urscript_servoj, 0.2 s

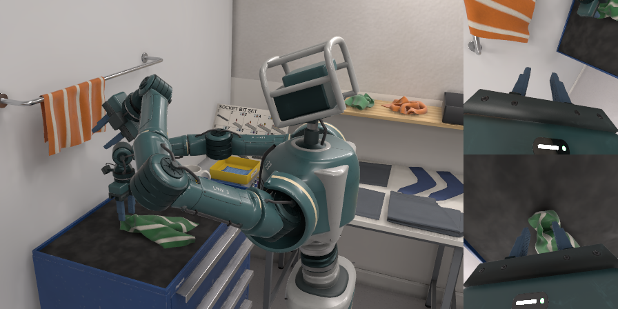R joints 89 -10 -99 24 -81 86 35, 609 -1 218, -1 1 -100, -1 -100 -1, 45. L joints 133 49 -95 107 -97 81 149, 517 205 564, 76 0 -65, -65 1 -76, 40. Torso joints 479. Base. Camera -194 1126 973, 34 -86 -37, -93 -37 2
servoj([1.5562, -0.1756, -1.7311, 0.4245, -1.4194, 1.4930, 0.6024]) # right
rq_move(151) # right
servoj([2.3176, 0.8512, -1.6645, 1.8680, -1.6980, 1.4182, 2.5955]) # left
rq_move(163) # left
set_torso([0.479])
set_base([0.000, 0.000, 0.0000])

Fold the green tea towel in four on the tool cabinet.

servoj([1.5768, -0.1621, -1.7262, 0.4504, -1.4150, 1.5067, 0.6241]) # right
set_base([0.000, 0.000, 0.0001])
